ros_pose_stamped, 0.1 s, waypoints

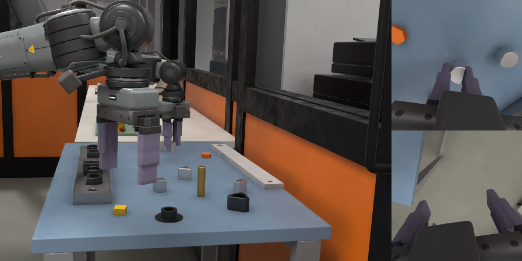R 331 -376 152, 0 0 -100, 51 -86 0, 94. L 504 312 55, 1 0 -100, -90 -43 -1, 22. Base. Camera 290 -1086 333, 20 97 -17, 98 -19 3
right_pose: {position: {x: 0.3307, y: -0.3756, z: 0.1520}, orientation: {x: -0.964, y: -0.265, z: -0.001, w: 0.001}}
right_gripper: {position: 0.0940}
left_pose: {position: {x: 0.5037, y: 0.3116, z: 0.0546}, orientation: {x: -0.844, y: 0.536, z: -0.002, w: 0.002}}
left_gripper: {position: 0.0221}
base: {forward: 0.0000, left: 0.0000, turn_left: 0.000}

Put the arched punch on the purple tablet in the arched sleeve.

right_pose: {position: {x: 0.3305, y: -0.3758, z: 0.1516}, orientation: {x: -0.966, y: -0.259, z: -0.001, w: -0.002}}
left_pose: {position: {x: 0.4785, y: 0.2747, z: 0.0766}, orientation: {x: -0.848, y: 0.530, z: 0.001, w: 0.000}}
left_gripper: {position: 0.0120}
